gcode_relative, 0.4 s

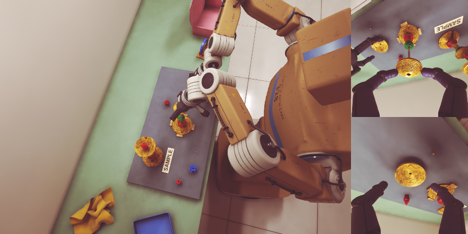R 435 -125 899, 33 13 -94, -37 93 0, 95, tips 0 -56 146, 0 55 146. L 476 20 1044, 31 -17 -93, 47 88 0, 45, tips 0 31 130, 0 -30 131. Base. Camera 393 382 1853, 11 -37 -92, -99 -9 -8

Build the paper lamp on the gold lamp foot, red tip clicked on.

T1 G91 G1 X0.0 Y0.0 Z0.0 A0.0 B0.0 C0.0 S95.5
T2 G91 G1 X1.5 Y-0.6 Z-11.1 A-0.8 B1.2 C0.0 S30.3
